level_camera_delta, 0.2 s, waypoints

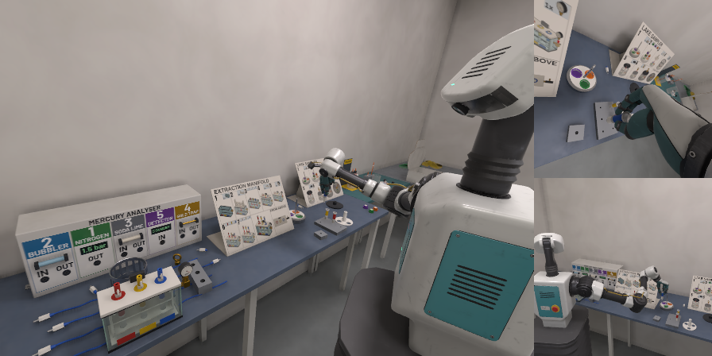R 328 445 1145, 17 99 -3, -6 4 100, 9, tips 15 35 125, 24 58 125, 7 60 125, -10 43 56, -22 41 51. Base. Camera 685, 2 33 95, 100 -7 0

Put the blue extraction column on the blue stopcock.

R477478487500491501491t500508498i499496499m500497499r500499500l501499501 B500500500
